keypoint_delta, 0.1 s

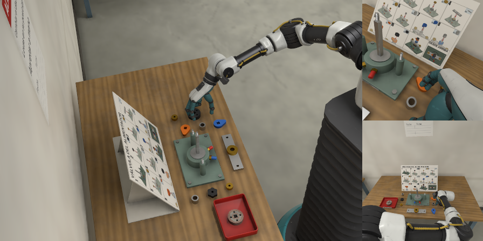R 8 1493 1368, 10 95 -29, -94 -1 -34, 66, tips 15 6 125, 24 87 126, 6 87 125, -10 40 66, -21 39 60. Base. Camera 1562, -4 74 67, 100 5 0

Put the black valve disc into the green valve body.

R478510543497500495493500507t500499500i500500500m500501500r500500500l499500499 B500500500
